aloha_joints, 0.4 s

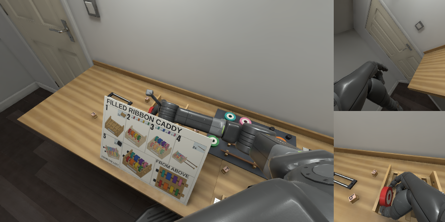R joints 37 31 -57 93 8 -66 120, 555 -133 68, 38 48 -79, 66 -74 -13, 34, tips 15 12 124, 15 77 125, 7 45 63, -10 43 56, -22 42 51. L joints -6 48 40 115 62 -58 -5, 439 500 334, 57 0 -82, -82 0 -57, 72, tips 15 12 123, 15 -105 124, 6 -44 74, -10 -40 66, -22 -39 60. Torso joints 382. Base. Head -20 50. Camera 64 -24 669, 60 -22 -77, -34 -94 0
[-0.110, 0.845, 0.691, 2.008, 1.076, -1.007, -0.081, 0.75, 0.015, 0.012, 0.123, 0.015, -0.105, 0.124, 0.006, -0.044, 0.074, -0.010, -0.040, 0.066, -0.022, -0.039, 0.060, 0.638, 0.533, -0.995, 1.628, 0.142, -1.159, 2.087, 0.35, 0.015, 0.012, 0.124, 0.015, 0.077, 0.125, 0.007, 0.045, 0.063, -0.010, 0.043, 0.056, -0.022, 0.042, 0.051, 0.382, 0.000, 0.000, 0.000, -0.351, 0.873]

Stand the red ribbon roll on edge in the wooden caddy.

[-0.109, 0.846, 0.691, 2.007, 1.077, -1.007, -0.082, 0.75, 0.015, 0.012, 0.123, 0.015, -0.106, 0.124, 0.006, -0.044, 0.074, -0.010, -0.040, 0.066, -0.021, -0.039, 0.060, 0.515, 0.569, -1.006, 1.658, -0.185, -0.984, 2.288, 0.19, 0.017, 0.028, 0.122, 0.016, 0.063, 0.122, 0.007, 0.045, 0.063, -0.011, 0.043, 0.056, -0.021, 0.041, 0.051, 0.381, 0.000, 0.000, 0.000, -0.350, 0.872]
